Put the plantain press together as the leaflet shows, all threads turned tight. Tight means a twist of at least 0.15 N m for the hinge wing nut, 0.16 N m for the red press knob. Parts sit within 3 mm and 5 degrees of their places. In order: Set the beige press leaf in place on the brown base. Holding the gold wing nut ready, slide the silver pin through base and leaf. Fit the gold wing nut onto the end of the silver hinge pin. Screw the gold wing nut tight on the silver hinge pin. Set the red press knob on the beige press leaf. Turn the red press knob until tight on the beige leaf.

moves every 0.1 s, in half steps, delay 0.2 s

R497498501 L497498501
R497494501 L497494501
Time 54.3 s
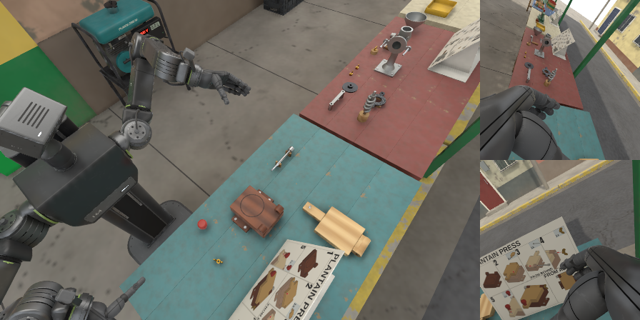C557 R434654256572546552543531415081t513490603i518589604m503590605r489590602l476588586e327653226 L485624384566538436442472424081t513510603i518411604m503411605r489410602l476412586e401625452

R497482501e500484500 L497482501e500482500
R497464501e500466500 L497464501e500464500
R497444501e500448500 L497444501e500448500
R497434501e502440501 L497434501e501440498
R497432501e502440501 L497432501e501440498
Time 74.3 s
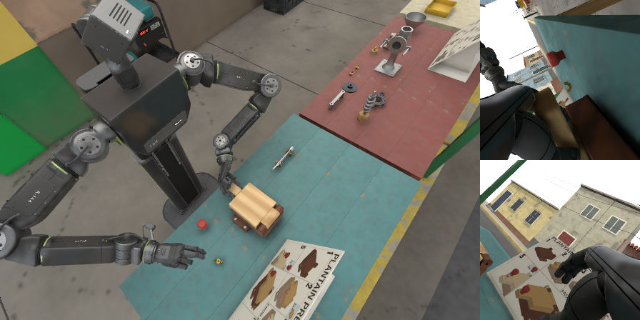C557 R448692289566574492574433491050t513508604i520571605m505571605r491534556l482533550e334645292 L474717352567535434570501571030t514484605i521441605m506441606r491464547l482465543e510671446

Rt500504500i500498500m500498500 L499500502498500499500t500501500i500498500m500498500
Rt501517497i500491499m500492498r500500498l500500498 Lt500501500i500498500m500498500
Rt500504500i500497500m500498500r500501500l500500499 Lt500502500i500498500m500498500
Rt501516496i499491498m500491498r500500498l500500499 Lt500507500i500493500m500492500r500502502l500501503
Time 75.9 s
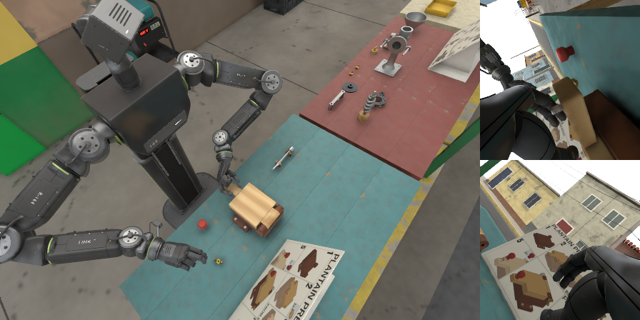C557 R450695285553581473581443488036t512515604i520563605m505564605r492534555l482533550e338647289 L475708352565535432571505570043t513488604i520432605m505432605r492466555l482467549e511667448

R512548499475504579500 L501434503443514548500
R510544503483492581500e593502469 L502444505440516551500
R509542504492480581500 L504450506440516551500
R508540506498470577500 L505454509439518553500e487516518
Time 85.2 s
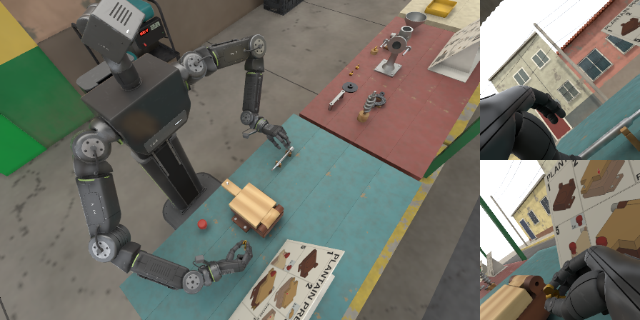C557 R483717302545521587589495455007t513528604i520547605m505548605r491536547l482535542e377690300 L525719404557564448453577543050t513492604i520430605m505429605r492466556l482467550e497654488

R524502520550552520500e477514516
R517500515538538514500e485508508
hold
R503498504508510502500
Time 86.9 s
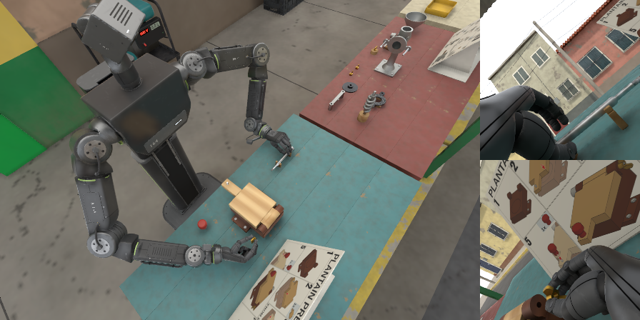C557 R490717305572502569567526430007t512528604i520547605m505548605r491536547l482535542e371694304 L529727401557564449452577543022t513477604i520442605m505442605r492466555l482467550e500660482

Lt500497500i500502500m500502500r500499500l499500500
Lt501493498i500504499m500504499r500500499l500500499
Rt502510497 Lt499509502i501495501m500496501r500500501l500500501
Lt499510502m500497501r500500501
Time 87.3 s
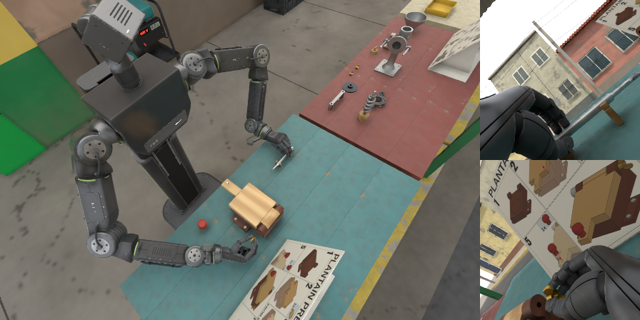C557 R490717305572502569567526430007t512528604i520547605m505548605r491536547l482535542e371694304 L529728401557564449452577543011t513471603i519448604m505446604r492466554l482467549e500661481

Lt499506502i500501501m500502502
Lm500503501
Lm500505500
Li500505500m500506500
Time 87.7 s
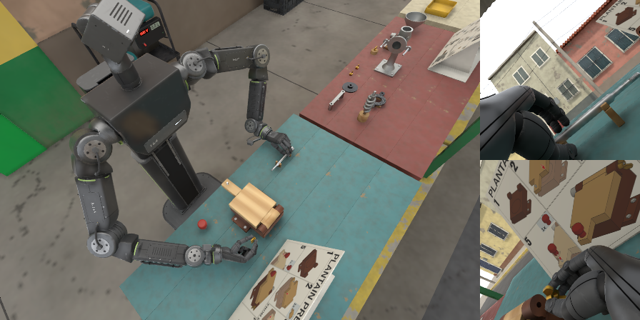C557 R490717305572502569567526430007t512528605i520547605m505548605r491536547l482535542e371694304 L529728401557564449452577543020t512478605i520446605m505446605r492466555l482467550e500661481

hold
Li500505500m500505500
Li500505500m500501500
Lt501496499i500501499m500502498
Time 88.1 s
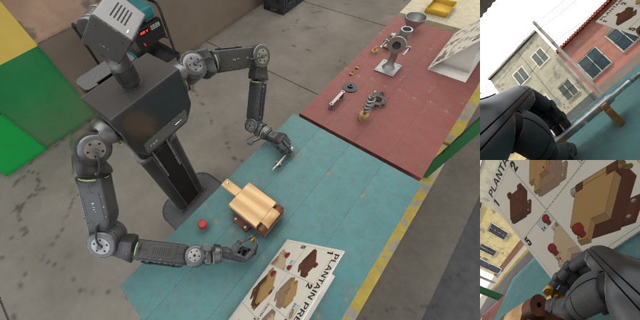C557 R490717305572502569567526430007t512528605i520547605m505548605r491536547l482535542e371694304 L529728401557564449452577543014t512477605i520451605m505451606r492466555l482467550e500661481

Rt503510497 Lt501490497i499503498m500505497r500500499l500500499
Lt501484495i498506497m499508496r500500497l501500498
Lt501484495i498508497m499509496
Ll501500498
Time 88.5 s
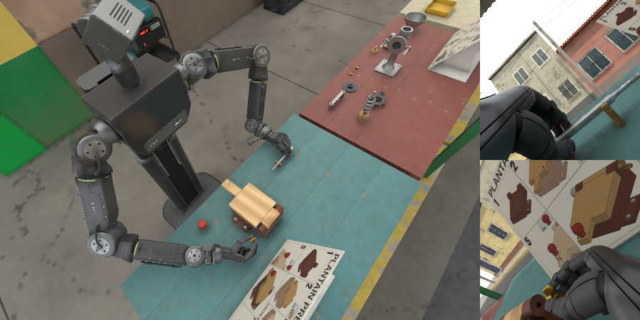C557 R490717305572502569567526430007t513528605i520547605m505548605r491536547l482535542e371694304 L529728401557564449452577543007t513472604i520453605m505452605r492466555l482467549e500661481

L499496502i499508497m500510496r500500498l500500498
L499488502t502488496r500500498
L500476504m500510495r500500498l500500498
L502462505t502487495r500500498
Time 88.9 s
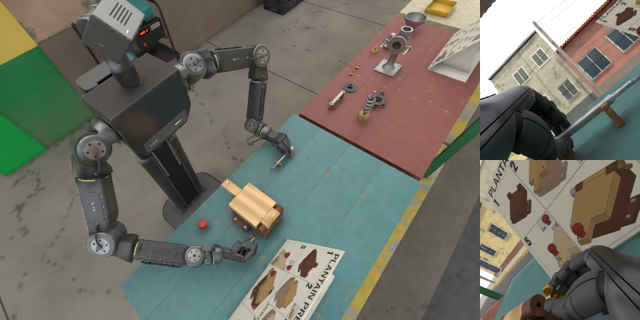C557 R490717305572502569567526430007t513528605i520547605m505548605r491536547l482535542e371694304 L529728401557564449452577543005t512470603i519453605m505452605r492466552l482467547e500661481

L504448506
L504436506m498507497r500500498l500499498
L502440505
L500458504
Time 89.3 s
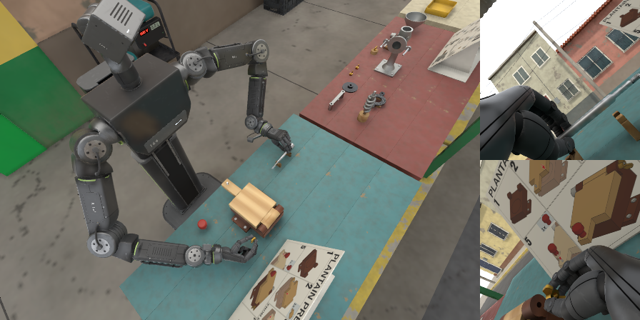C557 R490717305572502569567526430007t513528605i520547605m505548605r491536547l482535542e371694304 L530722402557564449452576543005t513471604i519454605m506454604r492467550l482467545e499657484

hold
Lr500499499l500499499
hold
hold
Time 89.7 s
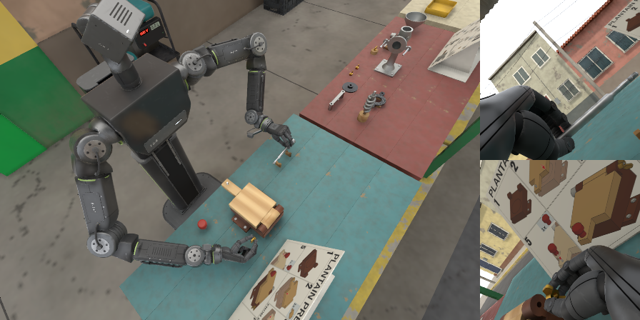C557 R490717305572502569567526430007t513528605i520547605m505548605r491536547l482535542e371694304 L530716402557564449452577543005t513471604i519454605m504454605r492467549l482466544e498653488

L497492483495524502500
L495488464488546506500t501486495r499499499
L493484450484566510500
L492484443483574512500
Rt501511497 L494486439488578512500
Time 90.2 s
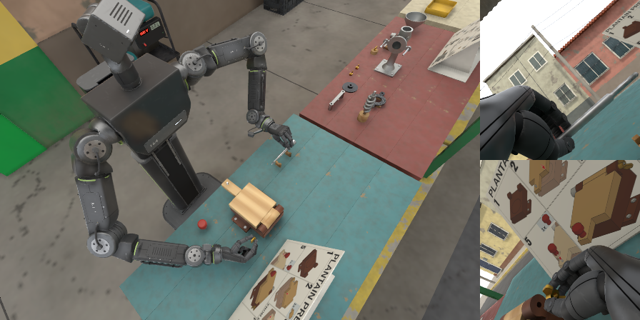C557 R490717305572502569567526430007t513528605i520547605m505548605r491536547l482535542e371694304 L530715399548563439457578546005t513471604i519454605m504454605r492465547l482465543e498652488

L495488431495578511500
L498494421509576509500e541508442
L502498408524568505500e552498425
L512502397540538499500
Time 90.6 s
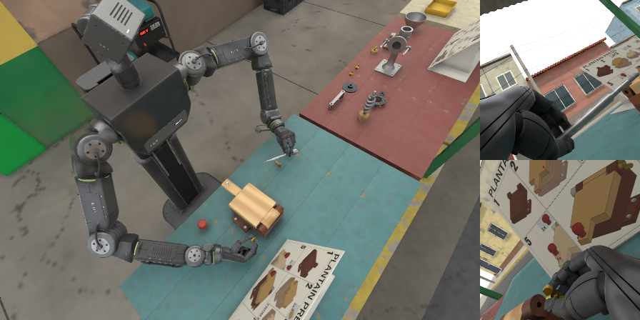C557 R490717305572502569567526430007t513528605i520547605m505548605r491536547l482535542e371694304 L528713390520560422471579554005t513471604i519454605m504454605r491465547l482465543e500652485

L522502395548506492500
L521500419542484491500
L514498447528478493500
L509498473517476497500
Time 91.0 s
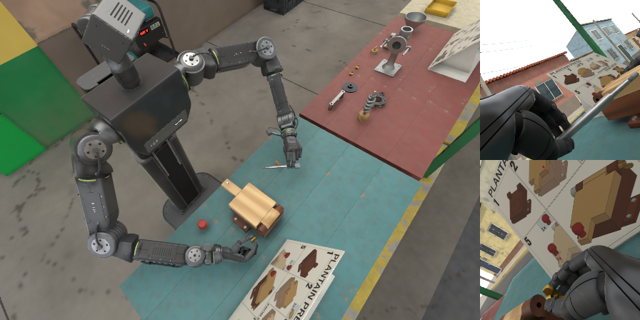C557 R490717305572502569567526430007t513528605i520547605m505548605r491536547l482535542e371694304 L529714374499572431487569571005t513471604i519454605m504454605r491465547l482465543e507652475

L509498482511476496500
L505500485508478497500
L503498484505480498500
L505500480505474498500
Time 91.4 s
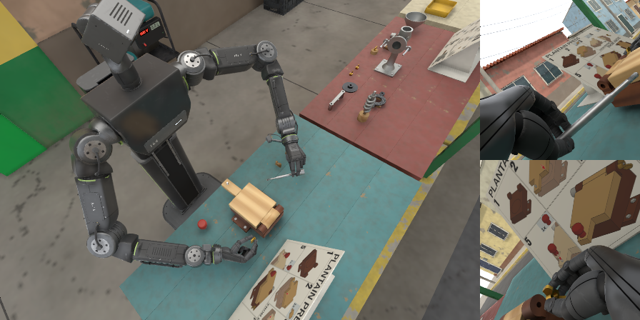C557 R490717305572502569567526430007t513528605i520547605m505548605r491536547l482535542e371694304 L533714368509580441479559578005t513471604i519454605m504454605r491465547l482465543e507656473

L514502476508456497500
L522508473511438496500t500486495r500499500
L526514473512426497500
L521514475512428497500
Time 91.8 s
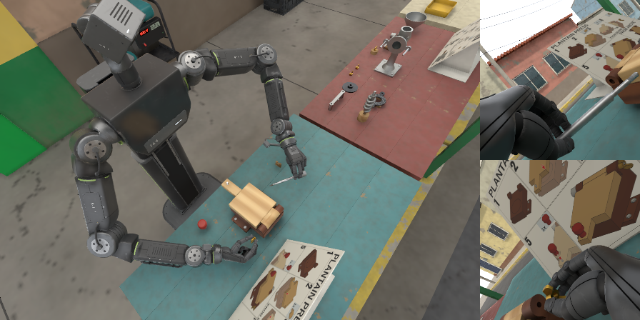C557 R490717305572502569567526430007t513528605i520547605m505548605r491536547l482535542e371694304 L534714364518581444469558575005t513471604i519454605m504454605r491465547l482465543e508657471

L505510471510446498500
L492504474505466498500
L489500481
L491498491
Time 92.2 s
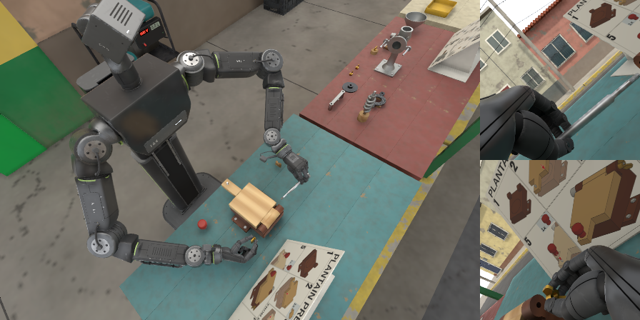C557 R490717305572502569567526430007t513528605i520547605m505548605r491536547l482535542e371694304 L538716360536584459444555562005t512471603i519454605m504454605r491464547l482465543e512657459

hold
L497498501
hold
hold
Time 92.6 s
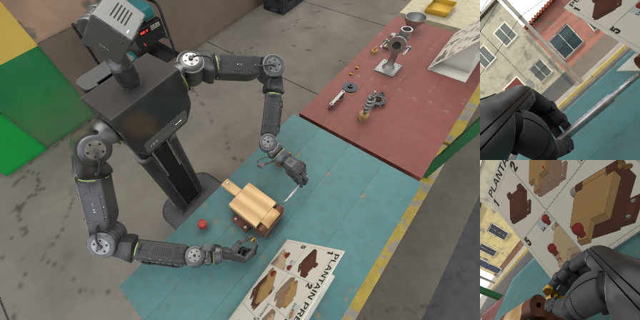C557 R490717305572502569567526430007t513528605i520547605m505548605r491536547l482535542e371694304 L537716357540584463440555559005t512471603i519454605m504454605r491464547l482465543e513658455

L498498499
L496498498500498500500
L495498497
L493498497499496502500
L492498494
L490498493
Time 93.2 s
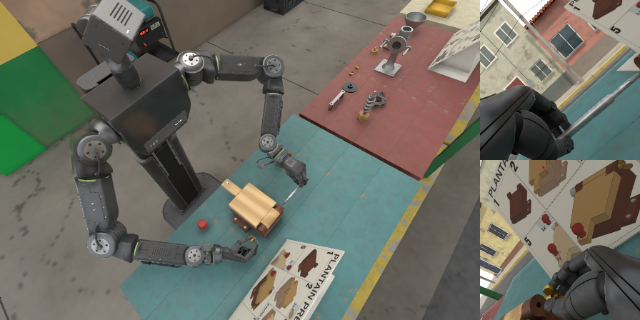C557 R490717305572502569567526430007t513528605i520547605m505548605r491536547l482535542e371694304 L537717357540584463440555558005t512471603i519454605m504454605r491464547l482465543e513658454

L489498490
Ri498495499m500496498 L489498490
L485498486
L479498479
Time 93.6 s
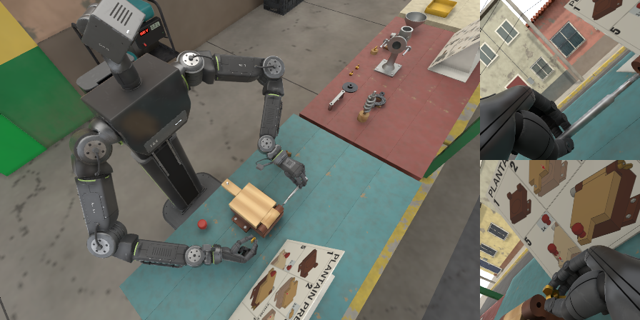C557 R490717305572502569567526430007t513528605i520547605m505548605r491536547l482535542e371694304 L536717356540584463439554557005t512471603i519454605m504454605r491464547l482465543e513659453

L471498473
L466498468e496526471
L464498465e487546480
L464498465e478562485
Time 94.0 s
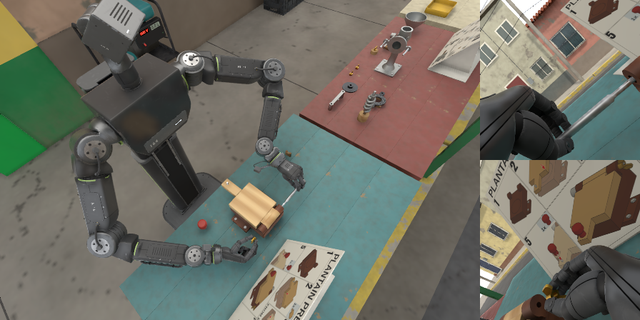C557 R490717305572502569567526430008t513528605i520548606m506549605r491536547l482535542e371694304 L534717353540584463439554557005t512471603i519454605m504454605r491464547l482465543e513660450

L466498466e477564484
L466498466e479554479
L466498466e482544473
L464498465e486534469
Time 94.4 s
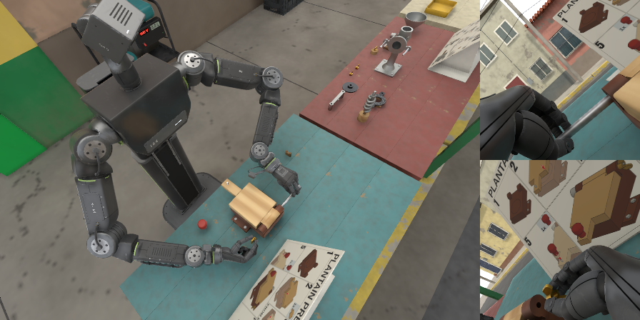C557 R490717305572502569567526430008t513528605i520548606m506549605r491536547l482535542e371694304 L528717347540584463439554557005t512471603i519454605m504454605r491464547l482465543e511668447

L466498466e490526466
L468498469e491522467
L475496474
L478498481
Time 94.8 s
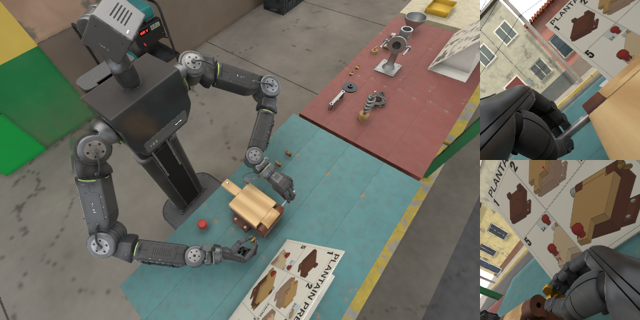C557 R490717305572502569567526430008t513528605i520548606m506549605r491536547l482535542e371694304 L523717341540584463439554557005t512471603i519454605m504454605r491464547l482465543e508674443

L483498485
L486498489
L488498492
hold
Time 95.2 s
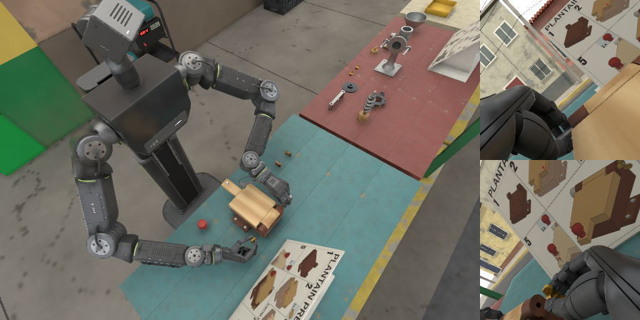C557 R490717305572502569567526430008t513528605i520548606m506549605r491536547l482535542e371694304 L519717337540584463439554557005t512471603i519454605m504454605r491464547l482465543e507676439

L495498497
hold
hold
Lt500492497i499504498m500505497
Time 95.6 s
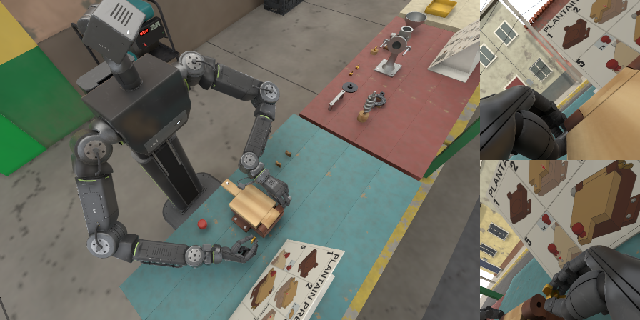C557 R490717305572502569567526430008t513528605i520548606m506549605r491536547l482535542e371694304 L519717337540584463438554557005t512471603i519454605m504454605r491464547l482465543e507677438

Lt500499500i500501500m500501500
Lt500501500i500499500m500499500
Lt500501500i500498500m500498500
Lt500501500i500497500m500497500
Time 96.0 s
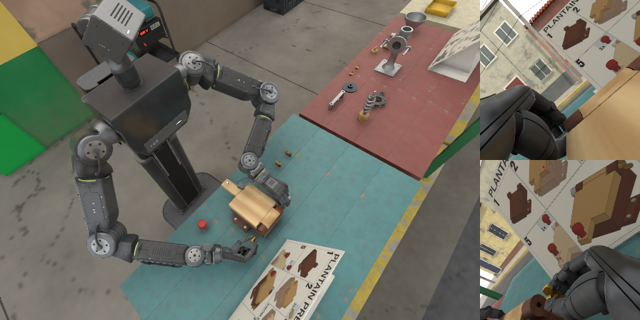C557 R490717305572502569567526430008t513528605i520548606m506549605r491536547l482535542e371694304 L519717337540584463438554557007t512473604i519454605m504454605r491464547l482465543e507677438

Lt500502500i501496500m500497500
Lt500507500i501489501m500490500r500500501l500501502
Lt501509500i501484501m500489500r500501503l500501503
Lt501506500i501484500m501491500l501502503
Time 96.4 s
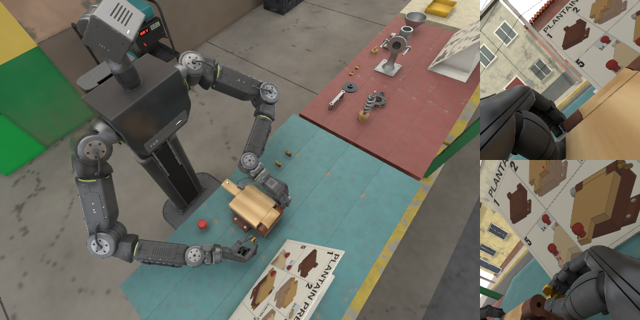C557 R490717305572502569567526430008t513528605i520548606m506549605r491536547l482535542e371694304 L519717337540584463438554557011t512475604i519452604m504450605r491464547l482465543e507677438

L497500501t501502500i501491500r500501505l501501504
Li501500500
Li500503501r500500503l500500503
L502500505496504503500i500504500r500500502
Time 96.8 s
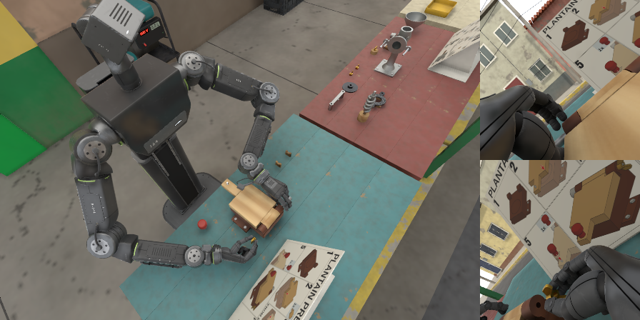C557 R489717305572501569567526430008t513528605i520548606m506549605r491536547l482535542e371694304 L518717336540584463439554557031t513482604i520436605m505440605r491466552l482467548e507677438

L508500511488510512500
L515498519477518520500i500501500r500500501l500500501
L521498526472524526500
L522498528469526527500r500501501
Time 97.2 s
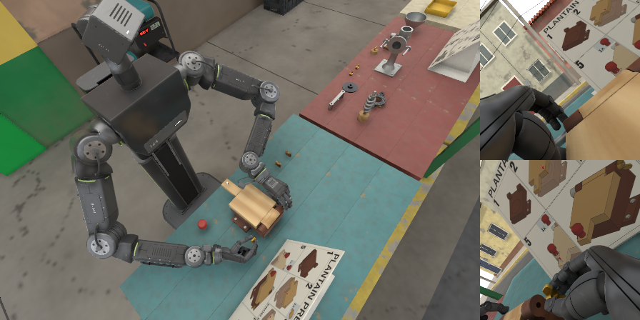C557 R489717305572501569567526430008t513528605i520548606m506549605r491536547l482535542e371694304 L519717337534584457438554557029t513481604i520440605m505440605r491465554l482467549e508676441

Rt500510497 L522500528469526527500
L522500528468526529500
L522500528468528529500
L518502527472524526500
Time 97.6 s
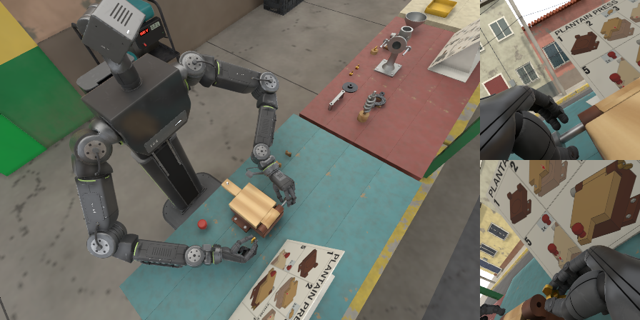C557 R490717305572502569567526430008t512528605i520547606m506549605r491536547l482535542e371694304 L522717340515579440438555557029t513482604i520440605m505440605r491466555l482467550e507674452

L513502520481518517500
L506502512
hold
hold
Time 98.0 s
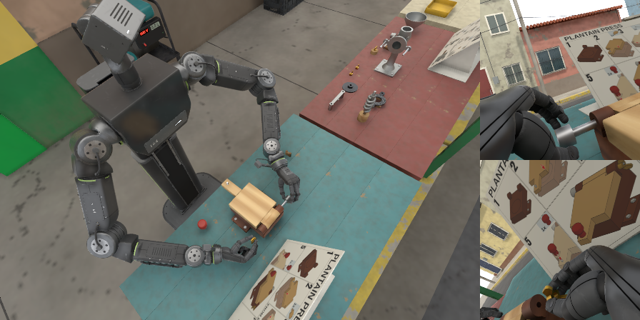C557 R490717305572502569567526430008t512528605i520547606m506549605r491536547l482535542e371694304 L524717343499572431438554557029t513482604i520440605m505440605r491466555l482467550e505676458

Rt503510498i499494498
Li500502500m500502500
Lt500494500i500507500m500507500
Lt500490500i500505500m500505500
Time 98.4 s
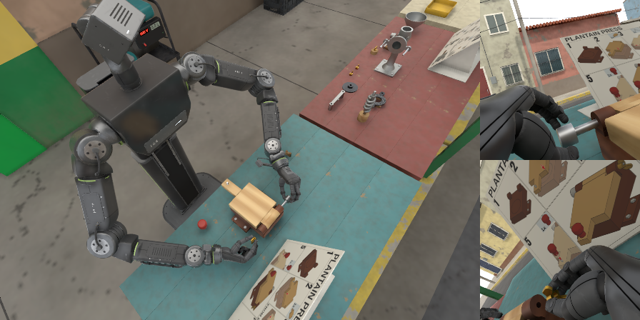C557 R490717305572502569567526430008t512528605i520547606m506549605r491536547l482535542e371694304 L524717343498571430438554557029t513482604i520440605m505440605r491466555l482467550e504677459

Li500505500m500505500
Lt500501500i500501500m500501500
Lt500495498i499505498m500505498
Lt501487496i499508498m500508497r500500498l501500498
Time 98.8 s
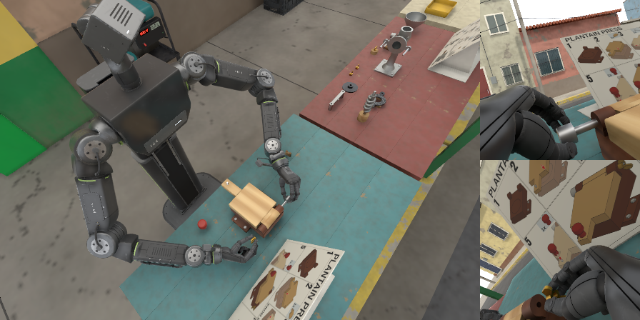C557 R490717305572502569567526430008t513528605i520547606m506549605r491536547l482535542e371694304 L524717343498571430438554557020t513477605i520444606m505444606r491466555l482467550e504677459

Lt502479493i498510497m500510496
Lr500500497
L496498500t502479493i499510497l501500498
L495500497i499510497m499510496r500500498
